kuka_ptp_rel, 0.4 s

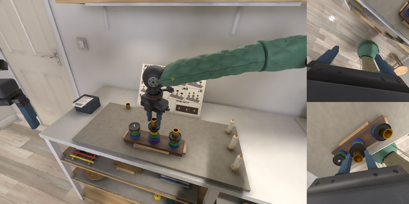R joints 108 32 -108 118 -80 75 -56, 636 -23 162, 0 0 -100, -67 -75 0, 39. L joints 124 81 -98 140 -67 102 -119, 447 364 326, 0 0 -100, 0 -100 0, 110. Torso joints 606. Camera 149 0 584, 83 -3 -55, -4 -100 0

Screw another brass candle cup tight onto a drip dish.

R: PTP_REL {A1 -2.13, A2 0.44, A3 2.27, A4 0.06, A5 -1.33, A6 2.05, A7 -47.60}
L: PTP_REL {A1 -0.08, A2 0.04, A3 -0.06, A4 0.06, A5 -0.12, A6 -0.08, A7 0.00}
SET_torso({t1 1.1})
